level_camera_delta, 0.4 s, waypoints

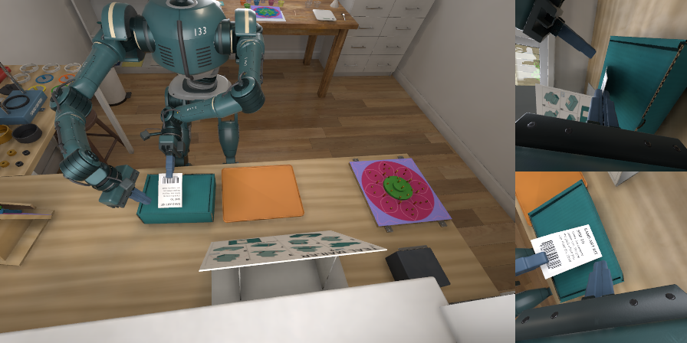R -306 645 350, 42 91 6, -12 12 -99, 0. L -255 645 450, 6 42 -91, -3 91 42, 0. Base. Camera 774, 5 80 59, 100 -6 0

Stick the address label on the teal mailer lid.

R545513506 L500520509 B500500500
